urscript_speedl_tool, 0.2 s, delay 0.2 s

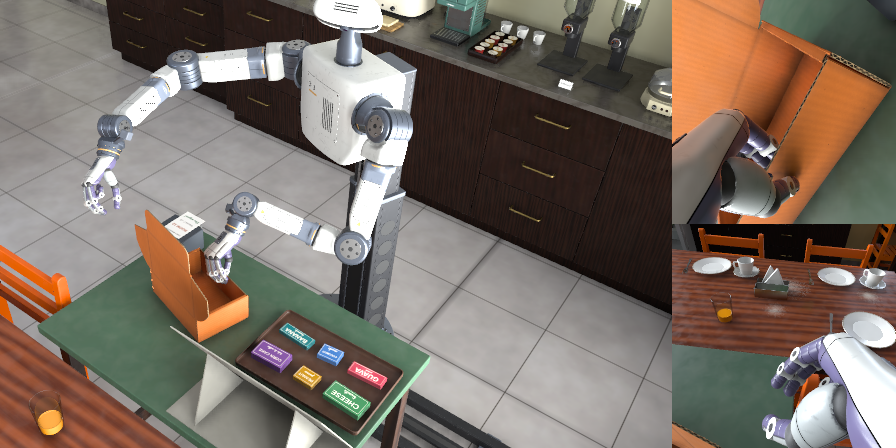R -534 1182 1524, 36 85 -39, -73 0 -68, 26, tips 15 26 125, 24 67 125, 6 67 125, -10 40 66, -21 39 60. L -231 1387 1490, 19 92 -35, 87 0 49, 0, tips 15 -41 124, 20 -54 126, 3 -52 124, -12 -49 122, -28 -50 109. Base. Camera 1445, 4 62 79, 100 -7 0

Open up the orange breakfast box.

speedl(in_tool([0.000, 0.000, 0.000, 0.00, 0.00, 0.00]), a=5) # right
rq_move(186) # right
set_thumb([0.000, 0.000, 0.000]) # right
set_index([0.000, 0.000, 0.000]) # right
set_middle([0.000, 0.000, 0.000]) # right
set_ring([0.000, 0.000, 0.000]) # right
set_little([0.000, 0.000, 0.000]) # right
speedl(in_tool([0.028, -0.006, -0.013, -0.17, 0.01, -0.40]), a=5) # left
rq_move(255) # left
set_thumb([0.000, 0.000, 0.000]) # left
set_index([0.000, 0.000, 0.000]) # left
set_middle([0.000, 0.000, 0.000]) # left
set_ring([0.000, 0.000, 0.000]) # left
set_little([0.000, 0.000, 0.000]) # left
set_base([0.000, 0.000, 0.00])
